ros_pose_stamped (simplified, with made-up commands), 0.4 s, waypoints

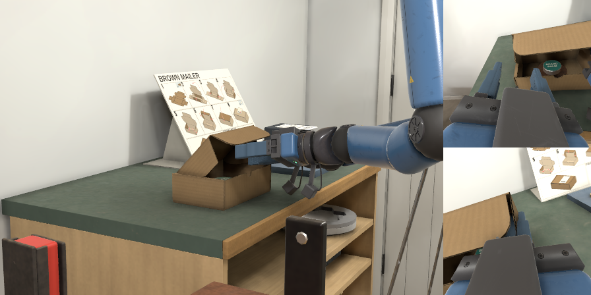R 530 -90 103, 99 -13 -6, -13 -99 -9, 7. L 436 92 124, 98 8 -18, 1 -93 -37, 56. Base. Camera -188 1291 371, 49 -86 -17, -87 -50 1
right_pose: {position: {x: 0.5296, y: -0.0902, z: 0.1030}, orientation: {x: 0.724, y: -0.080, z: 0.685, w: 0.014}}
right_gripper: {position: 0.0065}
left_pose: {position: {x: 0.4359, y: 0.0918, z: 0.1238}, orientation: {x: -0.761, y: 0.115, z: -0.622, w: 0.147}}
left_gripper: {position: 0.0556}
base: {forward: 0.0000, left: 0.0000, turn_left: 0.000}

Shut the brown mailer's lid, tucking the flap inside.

right_pose: {position: {x: 0.5300, y: -0.0902, z: 0.1021}, orientation: {x: 0.725, y: -0.080, z: 0.684, w: 0.015}}
right_gripper: {position: 0.0000}
left_pose: {position: {x: 0.4394, y: 0.0727, z: 0.1613}, orientation: {x: -0.800, y: 0.227, z: -0.502, w: 0.240}}
base: {forward: 0.0001, left: 0.0000, turn_left: 0.000}
